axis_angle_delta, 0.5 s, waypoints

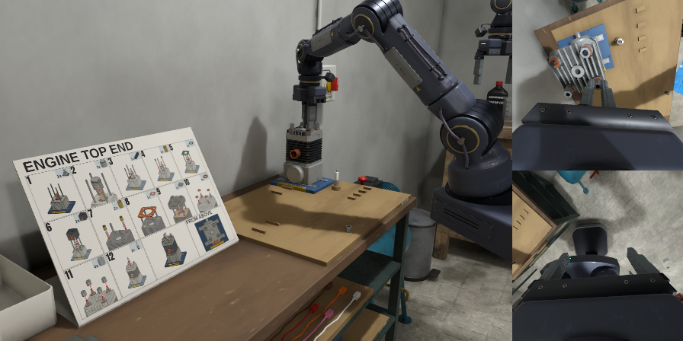R 341 -124 1210, 0 0 -100, 0 -100 0, 110. L 508 412 1071, 0 1 -100, -97 -23 0, 13. Base. Camera -724 959 1298, 92 -28 -27, -29 -96 0

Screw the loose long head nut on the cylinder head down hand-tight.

right position: 0.0 0.0 0.0; rotation: 0.48 -0.88 -0.02 0.1
left position: 0.1 -0.1 0.0; rotation: 0.00 0.01 -1.00 68.9; gripper: 0.0
base: 0.0 0.0 0.0
